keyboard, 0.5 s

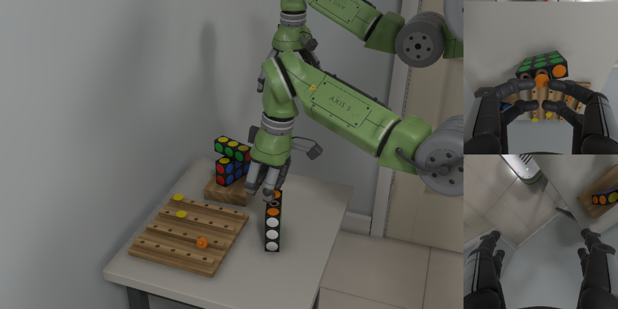R 131 552 1240, 0 100 0, -88 0 -48, 126, tips 18 -74 147, 18 74 147, -18 74 147, -18 -74 147. L 52 629 894, -13 99 6, -39 0 -92, 16, tips 18 17 131, 18 -15 132, -18 -10 130, -18 10 130. Base. Camera 1518, -1 52 86, 100 2 0

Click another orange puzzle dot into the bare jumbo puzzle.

L> f5 x15
